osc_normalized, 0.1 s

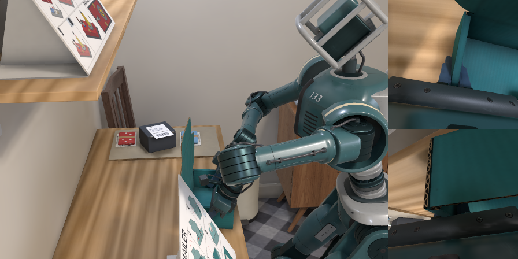R 421 -111 804, 54 -6 -84, 4 100 -5, 12. L 426 115 803, 52 -1 -85, -3 -100 -1, 9. Base. Camera 325 1320 1670, 10 -90 -42, -100 -10 -2

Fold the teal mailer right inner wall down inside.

[0.000, 0.000, 0.000, 0.000, 0.000, 0.000, 0.82, 0.000, 0.000, 0.000, 0.000, 0.000, 0.000, 0.92, 0.000, 0.000, 0.000]
